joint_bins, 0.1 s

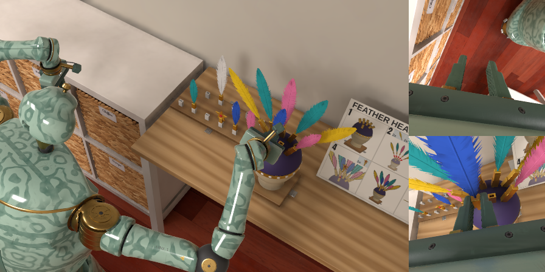R joints 92 65 -37 97 103 -86 -135, 661 -387 312, 80 25 -54, 19 -97 -16, 13. L joints 118 79 -74 137 159 -133 47, 377 316 164, 0 0 -100, -88 -47 0, 34. Torso joints 149. Base. Camera -151 -930 1546, 43 44 -79, 71 -70 0

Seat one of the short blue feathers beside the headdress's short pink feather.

128 127 129 122 130 128 122 0 128 128 128 128 128 128 128 78 128 128 128 128
